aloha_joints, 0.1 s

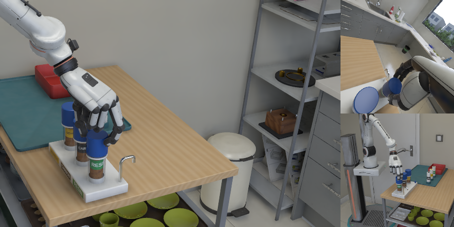R joints 36 2 128 -55 27 63, 451 -342 179, 0 0 -100, 41 -91 0, 54, tips 23 29 176, 34 105 178, 8 104 178, -14 62 79, -31 59 72. Torso joints 556. Base. Camera -385 -1318 915, 67 58 -46, 68 -73 8
[0.625, 0.042, 2.238, -0.963, 0.479, 1.108, 0.40, 0.023, 0.029, 0.176, 0.034, 0.105, 0.178, 0.008, 0.104, 0.178, -0.014, 0.062, 0.079, -0.031, 0.059, 0.072, 0.556, 0.000, 0.000, 0.000]

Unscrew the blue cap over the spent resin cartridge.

[0.541, 0.096, 2.172, -1.095, 0.750, 1.387, 0.44, 0.022, 0.025, 0.176, 0.033, 0.109, 0.178, 0.008, 0.109, 0.178, -0.014, 0.061, 0.080, -0.031, 0.059, 0.073, 0.556, 0.000, 0.000, 0.000]
